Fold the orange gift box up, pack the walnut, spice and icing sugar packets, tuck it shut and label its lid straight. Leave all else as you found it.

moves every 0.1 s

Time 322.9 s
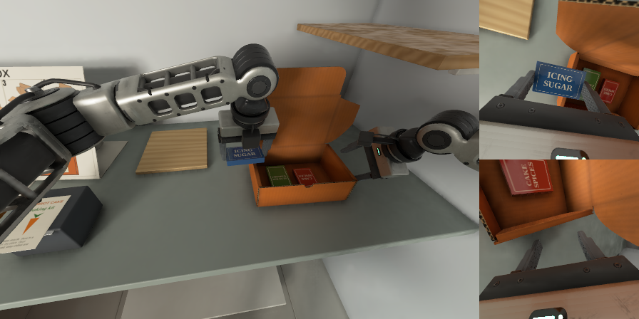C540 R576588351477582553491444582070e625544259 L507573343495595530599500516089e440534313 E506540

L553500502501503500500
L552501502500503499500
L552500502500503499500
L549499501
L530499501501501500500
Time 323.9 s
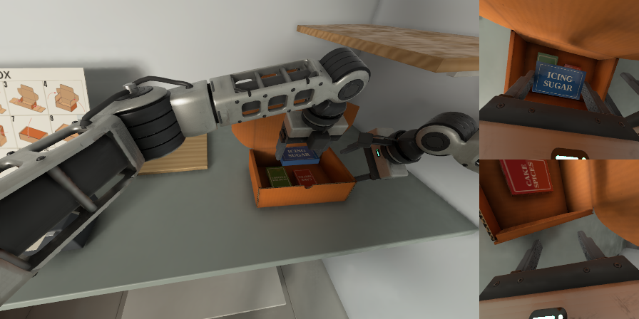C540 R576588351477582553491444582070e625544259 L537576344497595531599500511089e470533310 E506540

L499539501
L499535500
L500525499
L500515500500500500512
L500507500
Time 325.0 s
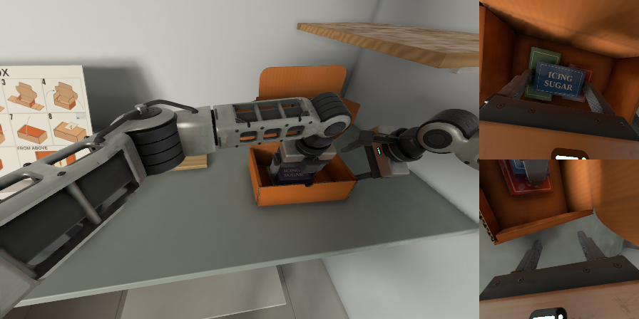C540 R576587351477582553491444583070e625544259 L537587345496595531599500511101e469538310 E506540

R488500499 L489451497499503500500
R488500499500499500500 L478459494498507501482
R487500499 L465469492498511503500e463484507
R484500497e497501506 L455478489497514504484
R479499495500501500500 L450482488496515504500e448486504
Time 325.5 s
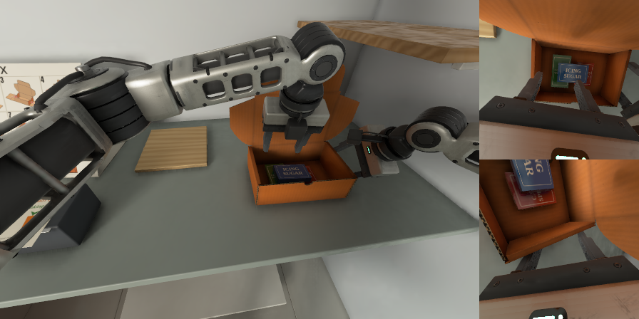C540 R569586350477582553491444583070e623544262 L523566341498596528600503496061e454527313 E506540

R475498493 L450482488496516504484e449484500
R474502491500501500500 L450484487496516504500e451487496
R474501492 L451482488496516504486e450482491
R474500492500501500500 L455480490498516503500e456484489
R474499492500501500500 L463478493501517501492e461491488
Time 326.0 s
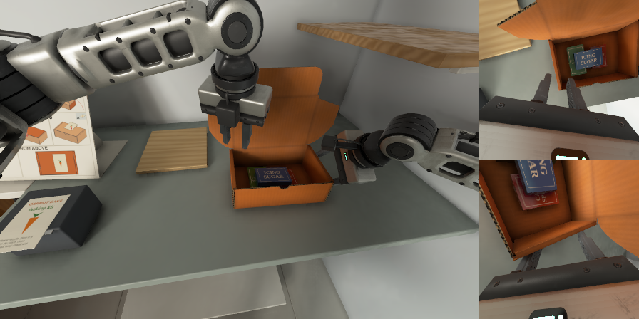C540 R555587346478582553492444582070e620546268 L498557334500597524594508466031e428520310 E506540

R474500492 L476476499504517498500e470494489
R474500492500501500500 L488474504506516495494e476495490
R474500492 L496474506508515494500
R474500492500501500500 L500474507509515493495
R474500492 L502474508510515493500
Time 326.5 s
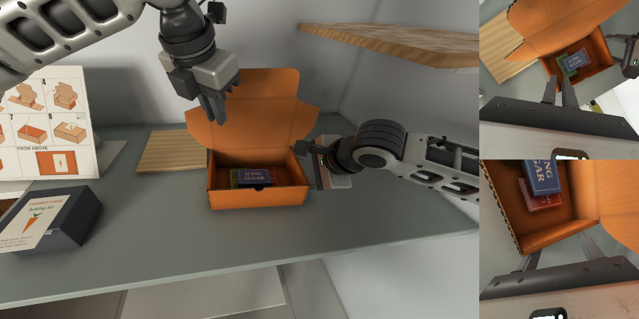C540 R541587341479582554494444582070e615548275 L491543336517593534580507441012e415517305 E506540

R474500492500501500500 L503474508510514493496
R477501494 L503473508510514492500
R483499495500501501486 L503473508509514492494
R496490492501502502500 L503473511508514492500
R508481486503504503476 L503474517506514492500
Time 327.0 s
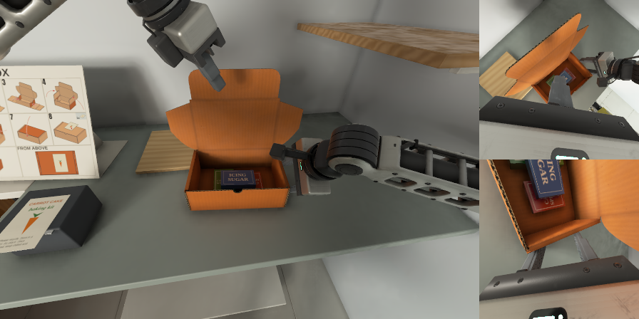C540 R531586338479581555496444583056e610550280 L492530340537583541565509424000e410518302 E506540

R511474480505506504500 L501480529499510494500
R505472477505506504463 L499488539492505496500
R494482477504505503500 L500496528493502498500
R485495478503504502500 L500500510
R487500486
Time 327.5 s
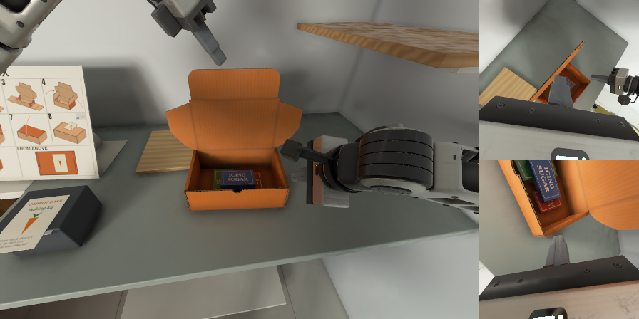C540 R531575325480575563508437577000e612548278 L492522354549581532555500416000e415519305 E506540

R495500495
hold
L500500500
R500501502 L500500502
R498504510 L500503510
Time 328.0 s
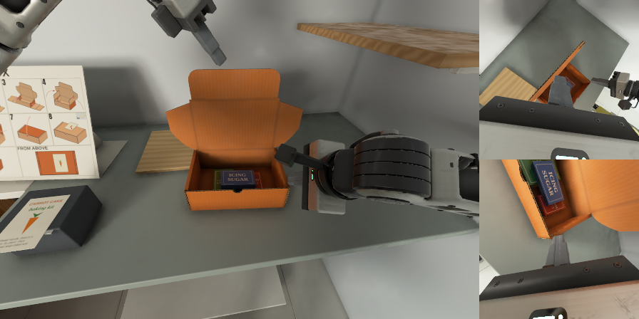C540 R530575324481575564509437577000e611548279 L492522354549581533555500417000e415519305 E506540

R497508517 L500507517
R498511513 L500510513e503501502
R499511504 L500510504e497502499
R500509500 L500506497
L500506494
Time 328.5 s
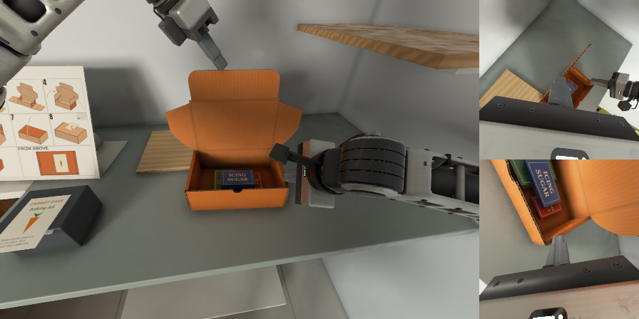C540 R529578330480574565509436576000e610550280 L493526358549580533555500416000e415520306 E506540

L500508488
L500509482
L501512480501500501500
L501514480503500501500
L501516480504500502500
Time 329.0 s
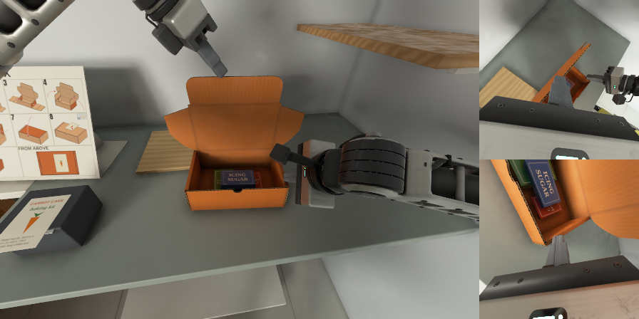C540 R529578330480573565509435576000e610550280 L493527349550578537555504417000e410522303 E506540

L500517482504500502500
L500520488506500502500
L500522494508500502500
L500524497509500503500
L500523499510499502500
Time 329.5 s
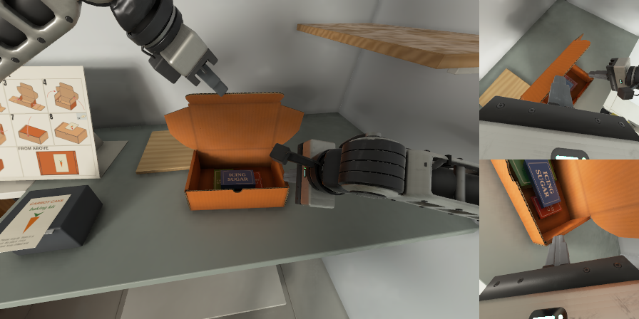C540 R529578330480573565509435576000e610550280 L493533341549573548555518418000e404525300 E506540

L500526500512500501500
L499532502514500501500
L499536506511500501500e491517493
Re500502500 L499536512506500501500e494516495
L499533520e498515498
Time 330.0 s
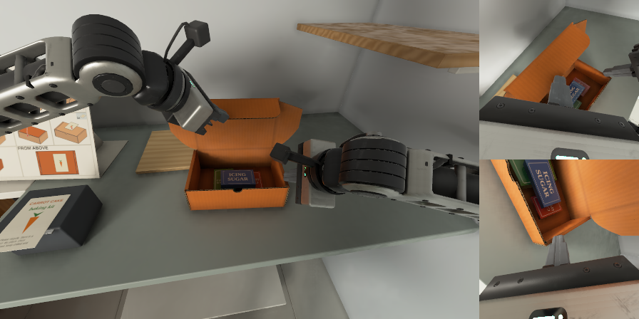C540 R529578330480573565509435576000e610550280 L493548343548562562554535424000e399533296 E506540

L498525522501500501500
R500503500 L499498505502499501500
R500498500 L500470484504499501500
R500493500 L500452479506500501500
R501488501500500499516 L496451484507500503512
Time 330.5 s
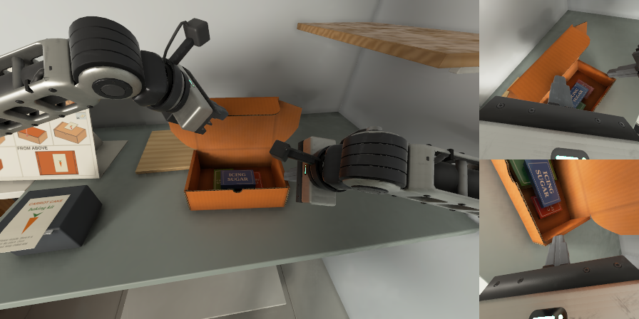C540 R529576329480575564509437577000e609549280 L493542342547559566554540426000e399531296 E506540

R506483509505499496500 L486466491508499509500
R511479519510497492531 L476485494508499515519
R513477523512497489500 L470497497507499518500
R513477523512497489515 L468502497506498518511
R512477523512496489500 L468503497506498518500e488491487
